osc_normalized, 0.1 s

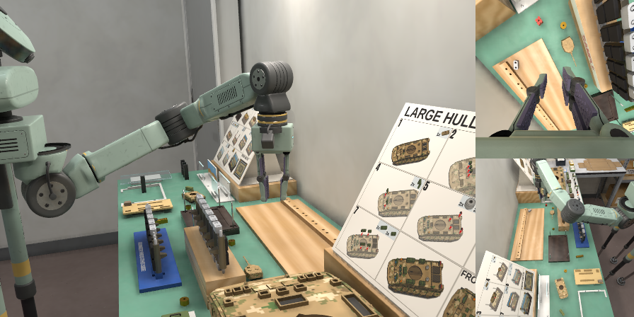R 722 -233 981, -2 0 -100, -89 46 2, 28. Base. Camera 412 -1143 1275, 24 95 -22, 96 -26 -6

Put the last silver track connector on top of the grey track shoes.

[0.112, -0.041, -0.067, 0.001, 0.003, -0.061, 0.54, 0.000, 0.000, 0.000]
